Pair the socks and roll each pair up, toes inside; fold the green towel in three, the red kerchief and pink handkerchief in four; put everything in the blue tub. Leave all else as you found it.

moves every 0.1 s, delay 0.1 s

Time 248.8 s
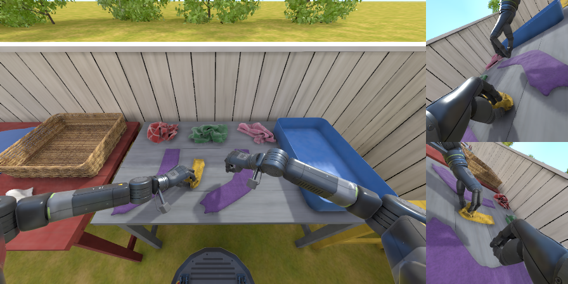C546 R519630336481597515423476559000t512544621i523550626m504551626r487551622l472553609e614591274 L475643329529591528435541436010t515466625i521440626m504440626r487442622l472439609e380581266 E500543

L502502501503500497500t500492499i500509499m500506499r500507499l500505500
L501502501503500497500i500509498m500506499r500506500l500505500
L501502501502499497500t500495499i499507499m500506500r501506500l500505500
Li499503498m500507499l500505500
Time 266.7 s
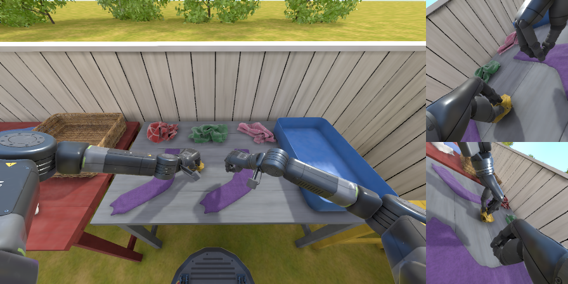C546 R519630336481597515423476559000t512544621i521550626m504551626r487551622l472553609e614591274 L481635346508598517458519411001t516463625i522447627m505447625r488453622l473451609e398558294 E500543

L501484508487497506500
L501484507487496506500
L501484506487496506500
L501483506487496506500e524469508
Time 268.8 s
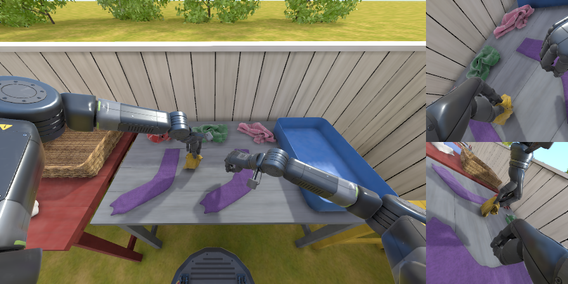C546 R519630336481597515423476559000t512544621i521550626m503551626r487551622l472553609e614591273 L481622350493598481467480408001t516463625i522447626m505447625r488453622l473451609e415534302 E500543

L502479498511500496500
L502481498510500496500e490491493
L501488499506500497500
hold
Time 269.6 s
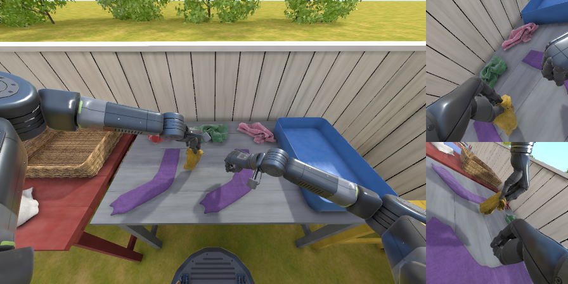C546 R519630336481597515423476559000t512544621i521550626m503551626r487551622l472553609e614591273 L483614351499600496466496406001t516463625i522447626m505447625r488453622l473451609e410530299 E500543

hold
hold
hold
hold
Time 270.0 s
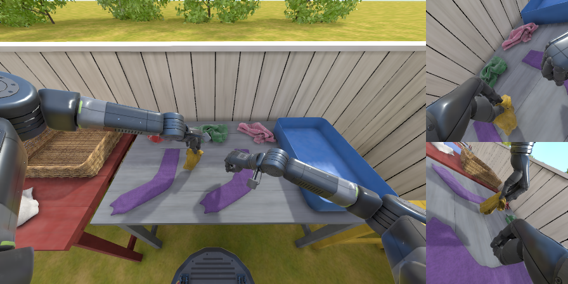C546 R519630336481597515423476559000t512544621i521550626m503551626r487551622l472553609e614591274 L483614351499600496466496406001t516463625i522447626m505447625r488453622l473451609e410530299 E500543

hold
hold
L500499500503500499500
L500500502507500498500
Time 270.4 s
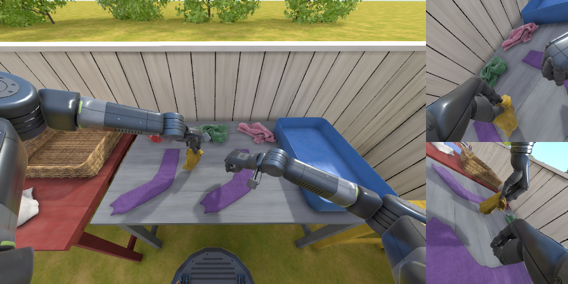C546 R519630336481597515423476559000t512544621i521550626m503551626r487551622l472553609e614591273 L483614351499600496466496406001t516463625i522447626m505447625r488453622l473451609e410530299 E500543

L500501503511500496500
L501501503514500495500
L501501501515500494500
L500501499515501494500
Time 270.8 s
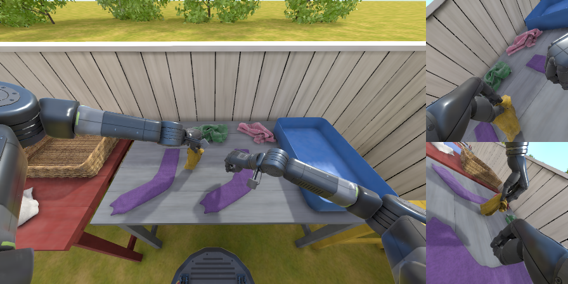C546 R519630336481597515423476559000t512544621i521550626m504551626r487551622l472553609e614591273 L483615353503599511467511406001t516463625i522447627m505447625r488453622l473451609e406535298 E500543

L499502498515501494500e487525495
L499504497515500495500
L498508492510500496500
L497511486
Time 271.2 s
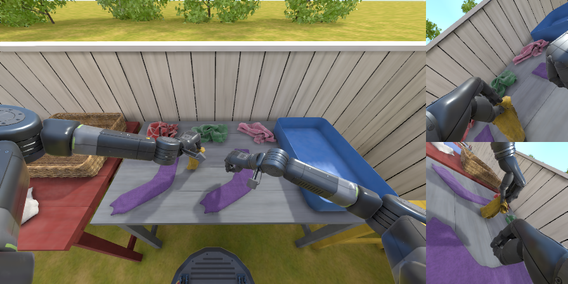C546 R519630336481597515423476559000t512544621i521550626m503551626r487551622l472553609e614591274 L483616353511594532468534411001t516462625i522446627m505447625r488453622l473451609e401546296 E500543

L495514483500499500500
L495514482497499502500
L495514483493499503500
L496514484491498503500
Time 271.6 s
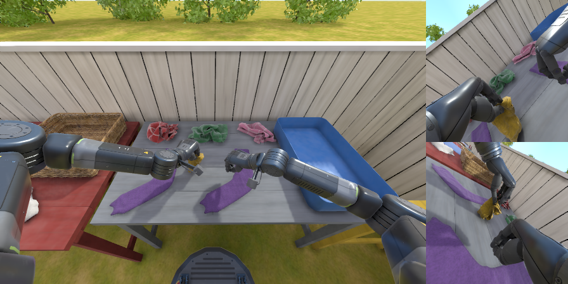C546 R519630336481597515423476559000t512544621i521550626m503551626r487551622l472553609e614591274 L482621347511594533469535412001t516462625i522446627m505447625r488453622l473451609e398552294 E500543

L497514485489498504500e505493504
L497514486487498504500e509490506
L498512490486498505500e510488507
L498511492486497505500e513488508
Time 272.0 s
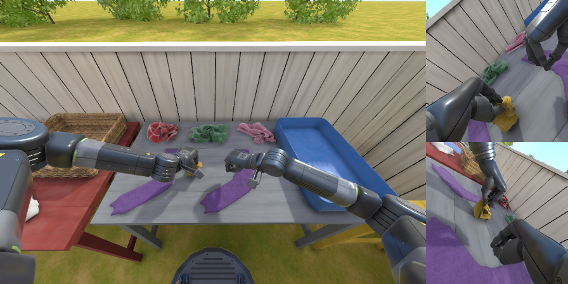C546 R519630336481597515423476559000t512544621i521550626m503551626r487551622l472553609e614591274 L480628341506598519470519407001t516463625i522446627m505447625r488453622l473451609e400550296 E500543

L499507495488498504500
L499505497491498503500
hold
hold
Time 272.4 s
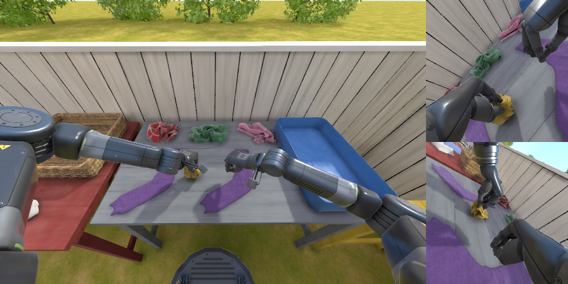C546 R519630336481597515423476559000t512544621i521550626m503551626r487551622l472553609e614591274 L479632338500600501472501404001t516463625i522447627m505447625r488453622l473451609e404546299 E500543

hold
L500499499
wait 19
Rt500500499
Rt500500499
Rt500501500
Rt500501500
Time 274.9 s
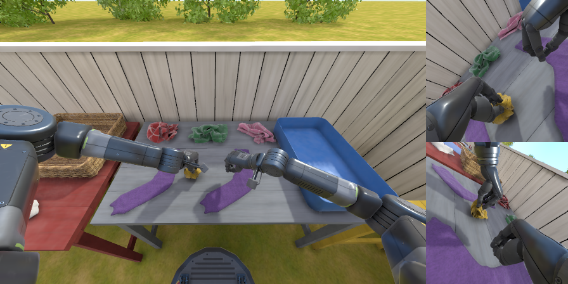C546 R519630336481597515423476559000t512544621i521550626m504551626r487551622l472553609e614591274 L479633338500600500473500404001t516463625i522447627m505447625r488453622l473451609e405546299 E500543

L499499499499500500500
L499500500496500501500
L500501501493499502500
L501502503490499503500
L500503504487498503500
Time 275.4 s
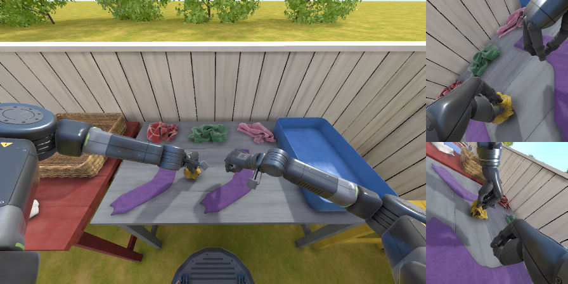C546 R519630336481597515423476559000t512544621i521550626m504551626r487551622l472553609e614591274 L479633338498600495473495404001t516463625i522447627m505447625r488453622l473451609e406544300 E500543

L501503504486498503500
L501502505486498504500
L500502506486498504500e520494508
L500503507486498504500e519501508
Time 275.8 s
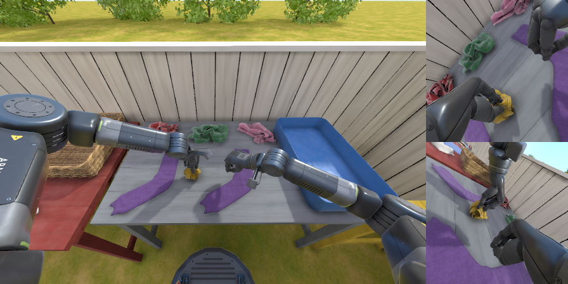C546 R519630336481597515423476559000t512544621i521550626m504551626r487551622l472553609e614591274 L479635339494597476476475406001t516463625i522447627m505447625r488453622l473451609e412542302 E500543

L501503507486498503500e516508507
L501504507485498503500e517511507
L500503508485499503500
L501504509487499503500
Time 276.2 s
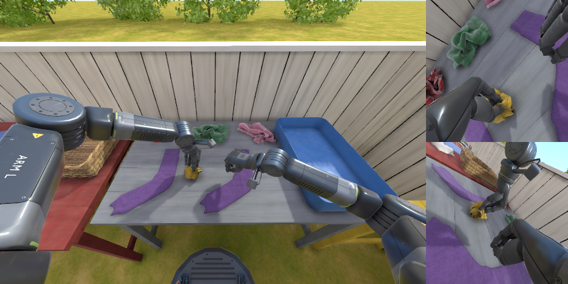C546 R519630336481597515423476559000t512544621i521550626m504551626r487551622l472553609e614591273 L479636342491589456481455413001t516463625i522447626m505447625r488453622l473451609e420543305 E500543

L501504511492498502500
L500504511498497501500
Rt500501500 L499503510502497500500
L499502509506498499500
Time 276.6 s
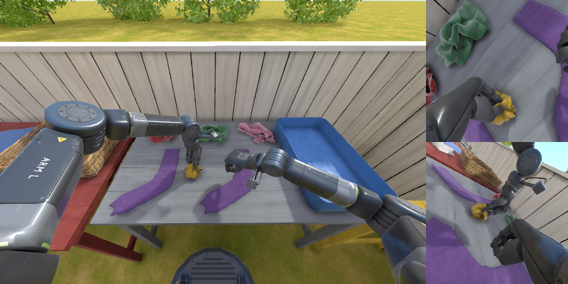C546 R519631336481597515423476559000t512544621i521550626m504551626r487551622l472553609e614591273 L480638346490583445485444419000t516463625i522447626m505447625r488453622l473451609e426549307 E500543

L499501507510499498500
L499501505514500497500
L499501503515500497500
L499501501514500497500
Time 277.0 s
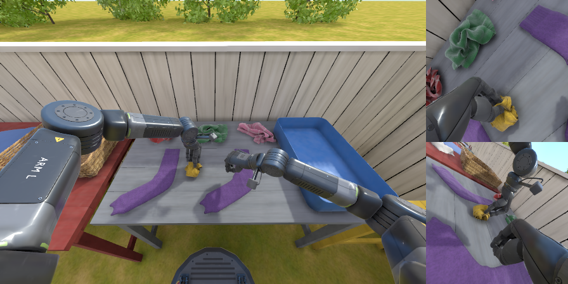C546 R519630336481597515423476559000t512544621i521550626m503551626r487551622l472553609e614591273 L480639350492589456485455412000t516463625i522447626m505447625r488453622l473451609e424548307 E500543

L499500500511500498500e490499497
L499499499508500499500
L500500499504500499500
hold
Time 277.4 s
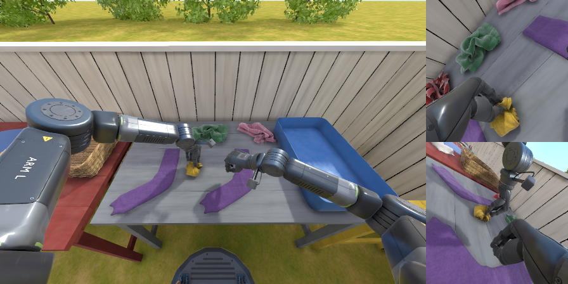C546 R519630336481597515423476559000t512544621i521550626m504551626r487551622l472553609e614591273 L480640351495596471484471406000t516462625i522447627m505447625r488453622l473451609e420546306 E500543

hold
L499499499
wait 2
L500500499504500500500t504465483i497522490l499499500
L500500500507500499500t502479491i499509496m499502498r499493500l498494501
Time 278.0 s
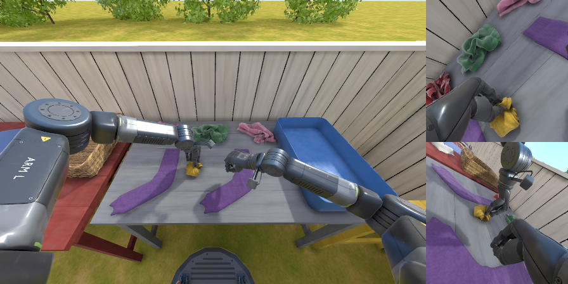C546 R519630336481597515423476559000t512544621i521550626m503551626r487551622l472553609e614591273 L480640351496596472483472406000t516462625i522447627m505447625r488453622l473451609e419546305 E500543

L500500500508500499500t500501498i499494499m499490500r500487500l498483501
L499499501508499499500t499513500i499485499m499489499r499477502l500480501
L499499501508500498500t499516500i498488498m500486499r500484500l501486500
L500499501509500498500t500516501i499487499m500490500l501493499
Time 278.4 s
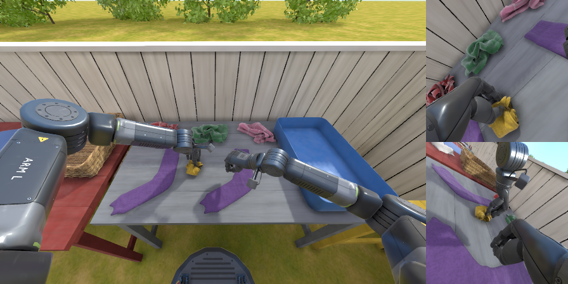C546 R519630336481597515423476559000t512544621i521550626m503551626r487551622l472553609e614591273 L480640352496598482484482403010t515464624i521441626m504439625r487440623l471437610e418546305 E500543

L500498501508500498500t500510500i500495500m500494501r501498498l501496499
L501498501508500499500t500506500m500499501
L500498501507500499500i501501500
L500497500507500498500t500501500i500501500m500501500
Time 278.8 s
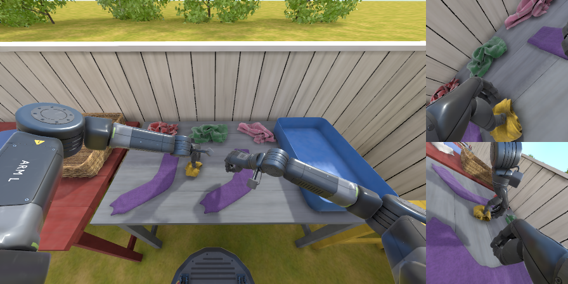C546 R519630336481597515423476559000t512544621i521550626m503551626r487551622l472553609e614591273 L480640353499600494483494402035t515480624i521430625m504430625r487431621l472429609e415548304 E500543

L499493499507502498500t500499500
L500487498507504499500t500498500
L498481497507507499500t500497500e488490494
L495478496505511498500t500496500
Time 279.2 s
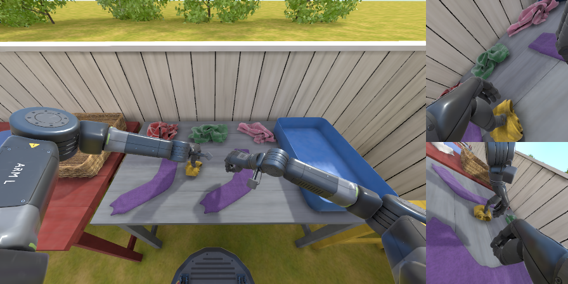C546 R519630336481597515423476559000t512544621i521550626m503551626r487551622l472553609e614591273 L480637354501600504480504402035t515480624i521430625m504431626r488431621l472428609e412549302 E500543

L489477494504513499500
L486478494503513499500
L490484496501509499500t500499500
L496493498
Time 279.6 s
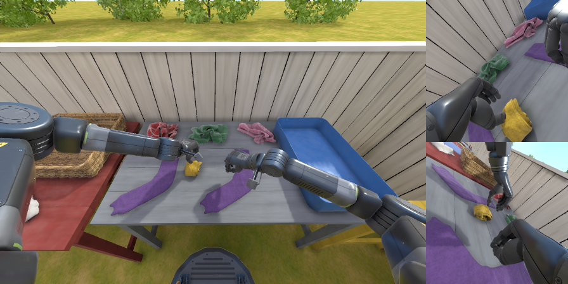C546 R519631336481597515423476559000t512544621i521550626m503551626r487551622l472553609e614591274 L477628352503599510464511407031t515476624i521430625m504431626r488431621l472428609e403543298 E500543

hold
hold
Rt500501500
hold
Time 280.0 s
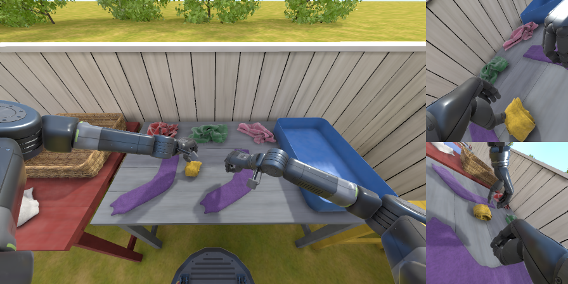C546 R519631336481597515423476559000t512544621i521550626m504551626r487551622l472553609e614591274 L476627352504599510461511408031t515476624i521430625m504431626r488431621l472428609e402542297 E500543

hold
R498498499500501500500t500497501i500502500m500502500r500504501l499503501 L494498498500501500500t500506500i500494500m500494500r500493500l500494500
R496497500500503500500t499479504i501516503m500514502r499517503l497516503 L487496497500503500500t500507500i500493500m500492500r500492500l500492500
R492495500500505499500t499460502i503536502m500533502r499536501l498532501 L480493496500505500500e480501486
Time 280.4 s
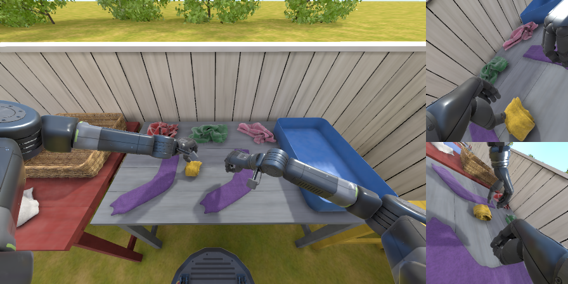C546 R519631336481597515424476560000t512544622i521551626m503552626r487551622l472554609e614591274 L475627352504599510461511409033t515477624i521429625m504430626r488429621l472427609e401542296 E500543

R490493500500506499500t501458500i500537500m501534500r500537499l500532499 L475492494500506500500m500497500e476502482
R488493501499507499500t502472498l504522497 L472492493499507500500e476500480
R487493502499507500500t502487499i498513498m500514498r501512498l502514496 L472491493499507501500e477497479
R486494502500507500500i499506499m500508499r501505499l501507497 L473493493500507501500e480497480
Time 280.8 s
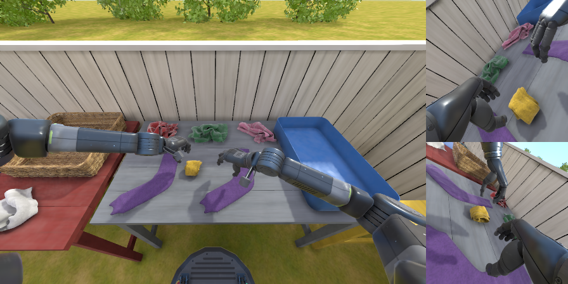C546 R516628336483597516429477566070t512502624i522588627m504586627r487590623l471588610e610594276 L466623349505599509453510412045t515483624i521424625m504423626r488423621l472421609e392540288 E500543

R485495502500508500500t501499500m500505499l500505498 L473495492499508500500e480497479
R484496502500509500500i500501499 L474495492500508500500e481498480
R483498502500510499500t501501500e488508505 L475496491500507500500e484498480
R482498503500510499500e476511510 L477497490500507500500e485499481
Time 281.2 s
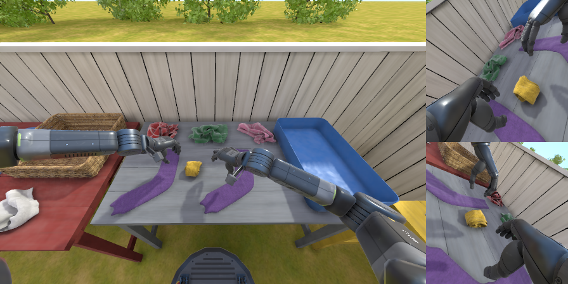C546 R509627338485597517437477574081t514498624i521594626m504594626r488595622l473593608e603598279 L454622347505600508444509418045t515483624i521424625m504423626r488423621l472420609e383540280 E500543

R480497504500510499500t501501501 L477496491500507500500e487502481
R479499504499510500500 L478499491500506501500e486507480
R479497504500510500500 L479497491500506501500e486508480
R478498504500510500500 L481498489500506500500e486511478
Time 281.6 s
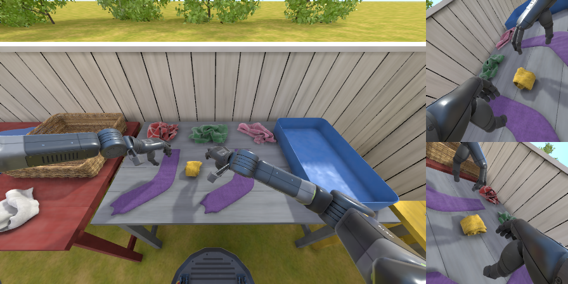C546 R501626340489598518448479583080t515499624i521594625m504594625r488595622l473594607e592603283 L445621343506600508437510423045t515483624i521424625m504423626r488423621l472420609e377541271 E500543

R478498504500510500500 L482497489500506500500e487511478
R478498504500510500500 L483498489500507500500e490513481
R479498504500510499500 L484498489500507501500e491510482
R479499504500511499500 L487499489500506501500
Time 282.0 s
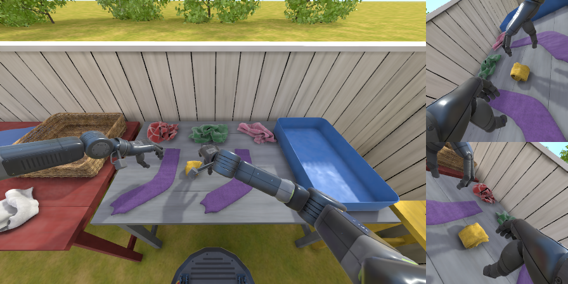C546 R492626341491598519461479590080t515500625i521594625m504594625r488595622l473594607e579606286 L437621339507600507430509429045t515483624i521424625m504423626r488423621l472420609e372546262 E500543

R479501503500511500500 L488500489500505500500
R479504503500510500500 L489500489500504500500
R479508503500510500500 L490500490500504500500
R481512502501510500500 L493501490500504500500
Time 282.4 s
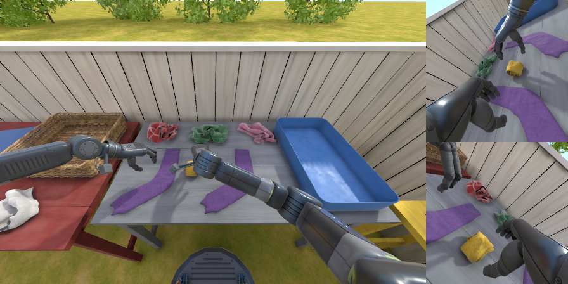C546 R484626343495598520474480594080t515500625i521594625m504594625r488595622l473594607e565607288 L432621335507600506426509434045t515483624i521424625m504423626r488423621l472420609e370548256 E500543

R486515501501509500500 L494502491500504500500
R492520500500506500500 L496503493500504500500
R497524500500504500500 L498502495500503500500
R500522500e499505495 L500502496500502501500
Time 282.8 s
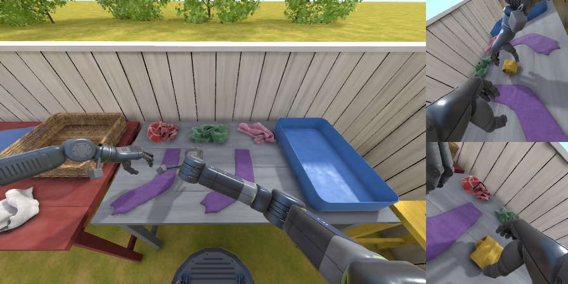C546 R477633344498598520487480597080t515500625i521594625m504594625r488595622l473594607e555609286 L428622331507600506421510439045t515483624i521424625m504423626r488423621l472420609e369549252 E500543

R501515499e501503497 L500501497
R502507499e501501499 L500500499500501500500
R501502499
hold
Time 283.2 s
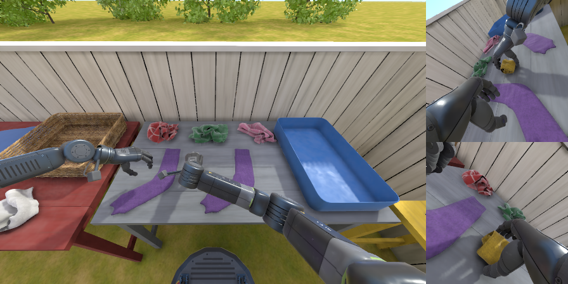C546 R476641344498598521489479597080t515500625i521594625m504594625r488595622l473594607e555611285 L427623330507600506420509441045t515483624i521424625m504423626r488423621l472420609e368550252 E500543

hold
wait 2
L502498499
L503498499
hold
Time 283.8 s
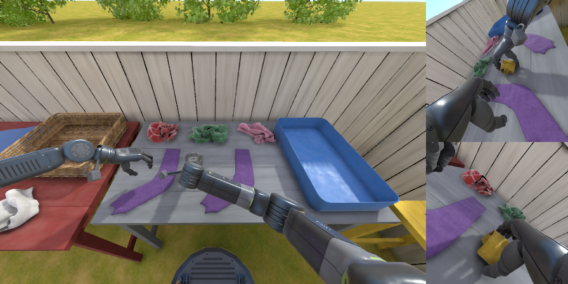C546 R476641344498598521489479597080t515500625i521594625m504594625r488595622l473594607e555611285 L428623330507600506420509441045t515483624i521424625m504423626r488423621l472420609e369550252 E500543

hold
hold
R502500499500501501500t500505500i500494500m500495500r500495500l500494502
Rt500510500i500489500m500489500r500489500l500489502
Rt500511500i500488500m500488500r500488500l500488501
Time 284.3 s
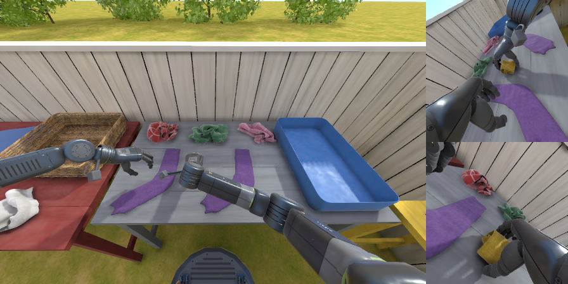C546 R477641344498598520490479597075t515502625i521591625m504592625r488592622l473590609e555611285 L428623330507600506420509441045t515483624i521424625m504423626r488423621l472420609e369550252 E500543

Rt500511500i500488500m500488500r500488500l499492499
R500500500t500510500i500488500m500488500r500488500
Rt500510500i500488500m500488500r500488500l500494499
R501500499t500509500i500493500m500489500r500489500l500495500
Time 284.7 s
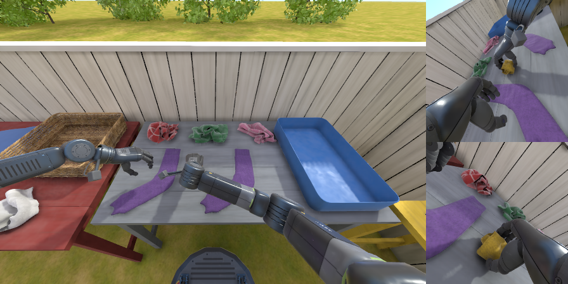C546 R477641344498598520490479597046t515515625i521575625m504576626r488576622l472578609e555611284 L428623330507600506420509441045t515483624i521424625m504423626r488423621l472420609e369550252 E500543

Rt500510500i500495500m500495500r500495500l500494500
Rt500505499i500496499m500498499r500494500l500493500
Rt501518495i499487497m500494498r500493500l500491500
R501500500t503528490i499482495m500490497r500493500l500492500
